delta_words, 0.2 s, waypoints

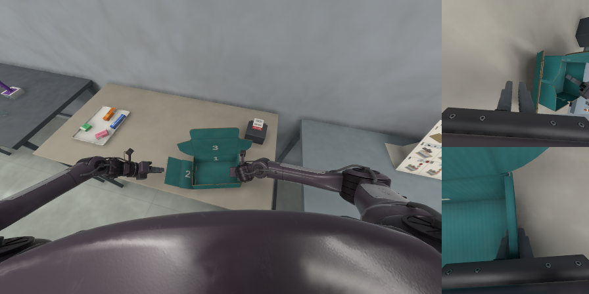R 98 767 314, -2 91 40, 100 0 5, 9. L -309 710 293, 61 75 27, 77 -64 4, 10. Base. Camera 790, 0 85 52, 100 0 0

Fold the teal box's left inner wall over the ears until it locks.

R right 5 down 5 near 1 tipaway 0 close 2 L right 27 down 30 tipright 6 B500500500
